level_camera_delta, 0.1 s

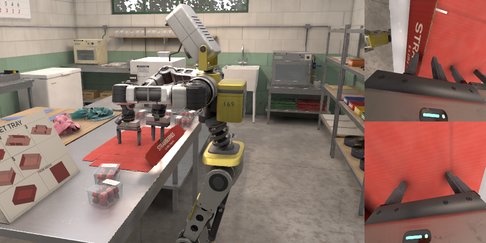R -281 572 1693, 0 100 -1, -97 0 26, 100. L -125 523 1603, -6 100 2, -96 -6 26, 33. Base. Camera 586, 0 26 97, 100 0 0

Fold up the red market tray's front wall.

R504511500500500500501 L498486501500500500499 B500500500
